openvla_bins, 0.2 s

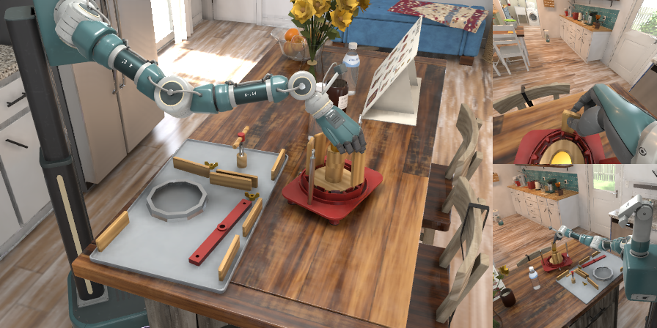R 288 -41 1305, 46 58 67, 47 48 -74, 0, tips 15 36 124, 16 56 125, 7 44 63, -10 42 56, -22 42 51. Base. Camera 904, -2 -83 -56

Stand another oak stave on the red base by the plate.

128 129 130 127 129 130 0 128 128 128 128 128 128 128 128 128 128 128 128 128 128 128 128 128 128
